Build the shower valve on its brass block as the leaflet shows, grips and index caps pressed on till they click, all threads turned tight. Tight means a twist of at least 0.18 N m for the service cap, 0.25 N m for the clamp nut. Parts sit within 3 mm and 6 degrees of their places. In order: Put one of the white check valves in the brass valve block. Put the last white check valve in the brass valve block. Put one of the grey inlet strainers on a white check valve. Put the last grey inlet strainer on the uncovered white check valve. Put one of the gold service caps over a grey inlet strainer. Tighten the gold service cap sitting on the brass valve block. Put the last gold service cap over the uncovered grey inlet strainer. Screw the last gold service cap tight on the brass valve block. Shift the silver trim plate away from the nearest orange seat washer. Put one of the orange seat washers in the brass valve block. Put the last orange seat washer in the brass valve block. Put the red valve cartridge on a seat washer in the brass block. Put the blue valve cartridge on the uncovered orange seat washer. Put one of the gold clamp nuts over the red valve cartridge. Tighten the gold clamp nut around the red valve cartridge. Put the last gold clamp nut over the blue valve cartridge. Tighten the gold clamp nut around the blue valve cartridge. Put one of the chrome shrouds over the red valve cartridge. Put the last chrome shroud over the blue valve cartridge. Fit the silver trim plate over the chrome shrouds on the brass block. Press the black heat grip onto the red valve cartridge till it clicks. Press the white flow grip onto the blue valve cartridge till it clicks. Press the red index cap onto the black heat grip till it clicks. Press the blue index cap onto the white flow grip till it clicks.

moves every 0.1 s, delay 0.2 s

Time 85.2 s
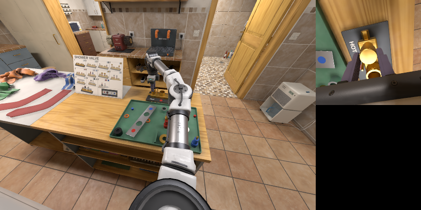C542 R491612420500600500531500595034e521564335

R500501500500557501500
R500501500500557501500
R500501500500557501500
R500501500500557501500
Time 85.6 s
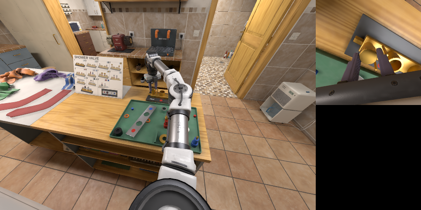C542 R491612420500600500591500540034e521563335

R500501500501557501500
R500501500501557501500
R500501501501557502500
R500501501500557502500
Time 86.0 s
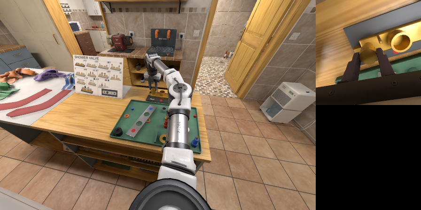C542 R491613420501600500591499460034e521563335

R500501501501557502500
R500501501501557501500
R500501501501557501500
R500501501501557501500
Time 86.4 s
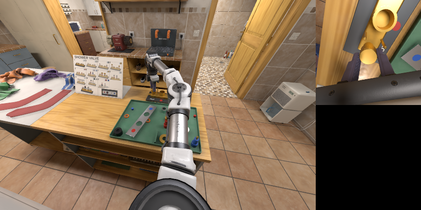C542 R491613420500600500532500405034e521562335

R500501501501557501500
R500501500501556501500
R500501500501553501500
R500501500501534500500
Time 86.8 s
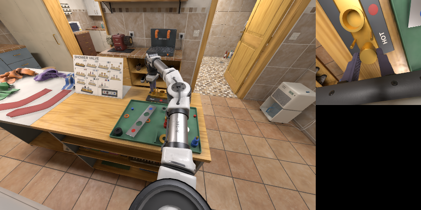C542 R491613420500600499451499413034e520562335

hold
hold
hold
R500501500500500500510
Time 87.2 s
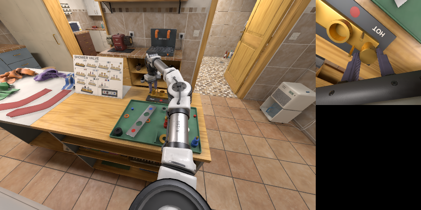C542 R491613420500600500421499439034e521561335

R500501500500500500506
hold
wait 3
R500500501500488500500
R500500501500466499500
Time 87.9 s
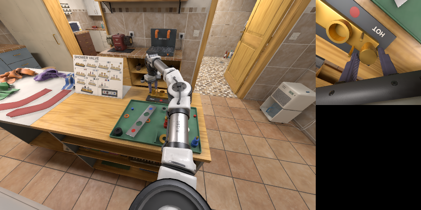C542 R491613420500600500421500439040e521561335

R500500500500449499500
R500500499500443499500
R501500500500443499500
R500500500500443499500
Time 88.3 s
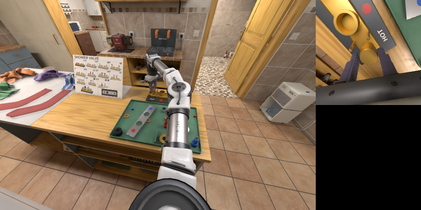C542 R491613420500600500453500412040e521561335

R500500500500443499500
R500500500500443499500
R500500500499443499500
R500500500499443499500
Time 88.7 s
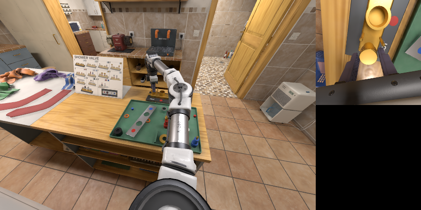C542 R491613420500600500534500406040e522562335

R500500500500443499500
R500500500500443499500
R500500501500443499500
R500500501499443499500
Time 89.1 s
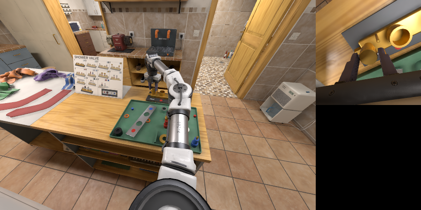C542 R491613420500600500593500462040e522563335

R500500500499444499500
R500500500500443500500
R500500500500443500500
R500500500500443499500
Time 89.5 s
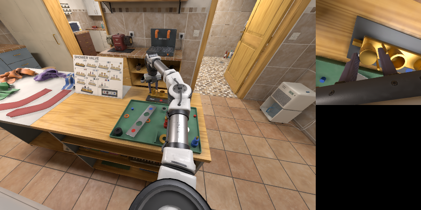C542 R491613420500600500590500543040e521563335

R500500500500443499500
R500500500499443499500
R500500500499443499500
R500500500500443499500
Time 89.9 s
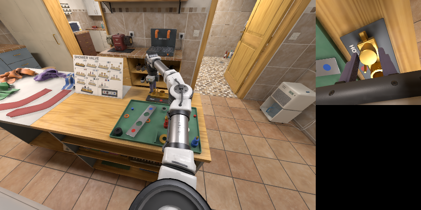C542 R491613420500600500529500596040e522564335

R500500500500443499500
R500500500500443499500
R500500500499443499500
R500500500499443499500
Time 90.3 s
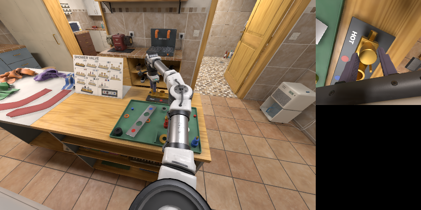C542 R491613420500600500448500586040e522564335

R500500500500443499500
R500500500500443499500
R500500500499456499500
R499501500499478500500
